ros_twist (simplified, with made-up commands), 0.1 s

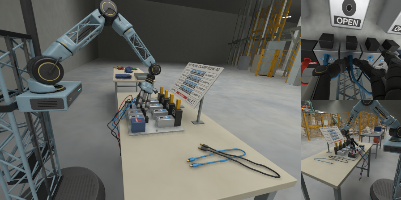R 573 106 946, -42 -14 -89, 11 -99 10, 5, tips 0 -15 174, 30 94 176, 0 14 177, -30 99 175. Base. Camera 417 -839 1309, 24 92 -32, 97 -23 5

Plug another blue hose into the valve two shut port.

twist: {linear: {x: 0.000, y: -0.004, z: 0.004}, angular: {x: 0.00, y: 0.00, z: 0.00}}
gripper: {position: 0.000}
thumb: {thumb_x: 0.000, thumb_y: -0.054, thumb_z: 0.044}
index: {index_x: 0.000, index_y: 0.000, index_z: 0.000}
middle: {middle_x: 0.000, middle_y: 0.075, middle_z: 0.076}
ring: {ring_x: 0.000, ring_y: 0.000, ring_z: 0.000}
cmd_vel: {linear: {x: 0.000, y: 0.000}, angular: {z: 0.00}}
